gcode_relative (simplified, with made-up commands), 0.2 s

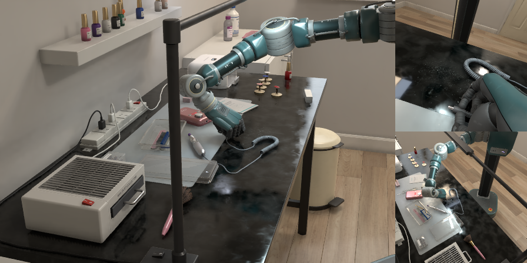R 471 -391 4, -25 -29 -92, -65 75 -6, 0, tips 18 35 106, 19 54 108, 6 45 64, -10 41 57, -21 41 52. Camera 1223 893 628, -41 -83 -38, -89 45 -1

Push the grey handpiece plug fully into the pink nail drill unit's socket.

G91 G1 X-1.2 Y-3.0 Z6.6 A-0.3 B0.4 C7.6 S0.2
M100 (little) -0.3 0.9 -0.9
